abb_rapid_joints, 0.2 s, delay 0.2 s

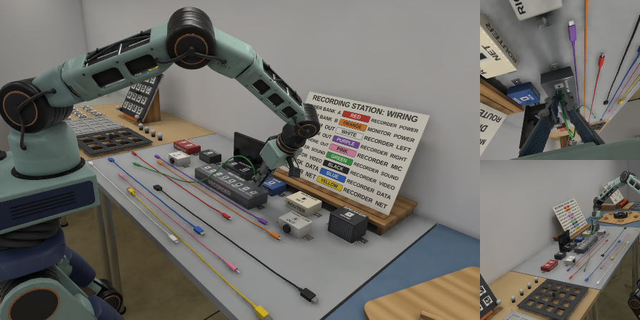R joints 46 62 28 74 6 65 -122, 560 -140 84, 1 57 -82, -100 0 -1, 10. Torso joints 370. Base. Camera -103 -822 533, 61 70 -37, 76 -64 3
MoveAbsJ [45.9,62.2,28.4,73.5,6.2,64.8,-121.9], vmax, fine, tool0;
g_MoveTo 9.6;
Set_torso [370.1];
Set_base [0.0,0.0,0.0];

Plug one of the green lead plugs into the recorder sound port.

MoveAbsJ [45.8,63.3,28.2,73.3,6.0,64.0,-122.2], vmax, fine, tool0;
g_MoveTo 0.0;
Set_base [0.0,0.1,0.0];
